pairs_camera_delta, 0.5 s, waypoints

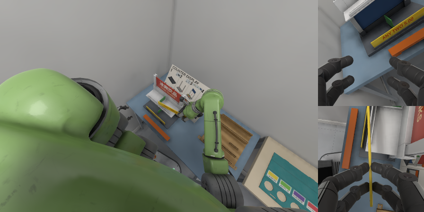R 142 52 649, -27 30 92, 58 -71 40, 0, tips 18 -8 146, 18 6 147, -18 7 146, -18 -8 146. L -232 52 783, 62 -26 74, 35 93 3, 57, tips 19 36 146, 18 -36 146, -18 -36 147, -18 36 146. Base. Camera 835, 0 -49 -87

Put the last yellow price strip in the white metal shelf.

R: position x=-86 y=-33 z=+56 rotation rx=+0.2 ry=+4.3 rz=+8.0 thumb thumb_x=+0 thumb_y=+10 thumb_z=-5 index index_x=+0 index_y=-16 index_z=-8 middle middle_x=+0 middle_y=-16 middle_z=-7 ring ring_x=+0 ring_y=+14 ring_z=-7 | L: position x=+0 y=+0 z=+0 rotation rx=+0.1 ry=+0.0 rz=+0.0 grip=+1 thumb thumb_x=+0 thumb_y=+0 thumb_z=+0 index index_x=+0 index_y=+0 index_z=+0 middle middle_x=+0 middle_y=+0 middle_z=+0 ring ring_x=+0 ring_y=+0 ring_z=+0 | base forward=+0 left=+0 turn_left=+0.0
